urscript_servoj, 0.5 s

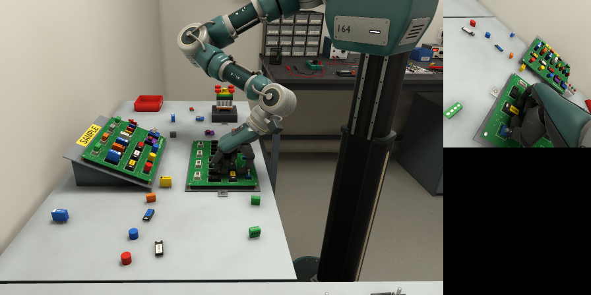R joints 55 40 -105 124 19 -103 134, 367 -122 20, -1 0 -100, 75 -66 -1, 11, tips 18 29 106, 18 66 108, 6 43 72, -10 41 61, -22 40 55. Torso joints 826. Base. Camera 876 419 456, -59 -68 -44, -76 65 1
servoj([0.9528, 0.7037, -1.8347, 2.1582, 0.3305, -1.7924, 2.3366])
rq_move(227)
set_thumb([0.018, 0.029, 0.106])
set_index([0.018, 0.066, 0.108])
set_middle([0.006, 0.043, 0.072])
set_ring([-0.010, 0.041, 0.061])
set_little([-0.022, 0.040, 0.055])
set_torso([0.826])
set_base([0.000, 0.000, 0.0000])

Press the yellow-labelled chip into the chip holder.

servoj([0.9601, 0.7092, -1.8237, 2.1797, 0.3414, -1.8101, 2.3312])
set_thumb([0.018, 0.028, 0.106])
set_index([0.018, 0.066, 0.107])
set_middle([0.006, 0.044, 0.074])
set_ring([-0.010, 0.041, 0.066])
set_little([-0.021, 0.039, 0.059])
set_base([0.000, 0.000, -0.0006])
